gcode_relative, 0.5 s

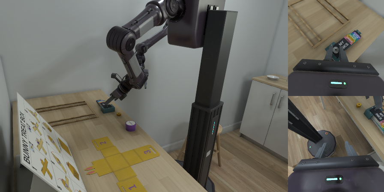R 337 85 905, -51 42 -75, 63 78 1, 59. L 321 365 881, 61 32 -72, 47 -88 0, 20. Base. Camera -582 1044 1379, 63 -68 -38, -72 -69 5

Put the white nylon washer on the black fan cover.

T2 G91 G1 X-0.2 Y0.0 Z-13.3 A0.0 B0.0 C0.0 S9.9
